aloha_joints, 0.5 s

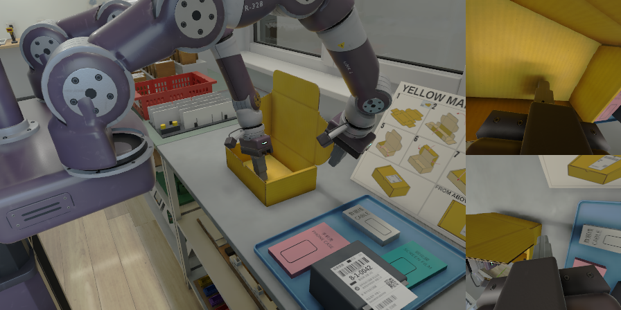R joints 11 63 6 75 43 41 -54, 570 -191 909, 13 43 -89, 18 -90 -40, 0. L joints -18 76 -4 88 48 21 -28, 480 -8 805, 0 -27 -96, -1 -96 27, 0. Torso joints 789. Base. Camera -7 -657 1323, 46 75 -48, 84 -55 -6
[-0.312, 1.333, -0.071, 1.541, 0.834, 0.361, -0.488, 0.00, 0.198, 1.094, 0.106, 1.317, 0.742, 0.717, -0.948, 0.00, 0.789, 0.000, 0.000, 0.000]

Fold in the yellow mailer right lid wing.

[-0.314, 1.372, -0.059, 1.501, 0.858, 0.354, -0.508, 0.00, 0.205, 1.054, 0.239, 1.361, 1.156, 0.767, -1.429, 0.00, 0.789, 0.000, 0.000, -0.001]
